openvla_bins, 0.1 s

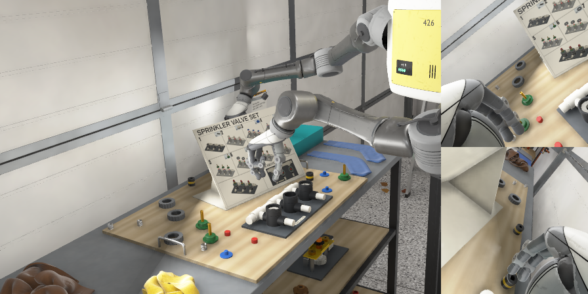R 74 -41 2105, 8 95 30, -73 26 -64, 55, tips 13 15 134, 26 87 135, 7 87 135, -11 44 71. L 129 75 1359, 8 95 31, 76 14 -64, 33, tips 14 -26 134, 25 -75 136, 7 -75 135, -11 -43 71. Base. Camera 741, -7 -95 -30

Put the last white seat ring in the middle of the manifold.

125 142 129 128 123 128 137 128 128 128 128 128 128 128 128 128 128 128 128 118 143 132 128 119 125 66 127 124 127 128 130 127 128 131 127 128 128 127 128 128 128
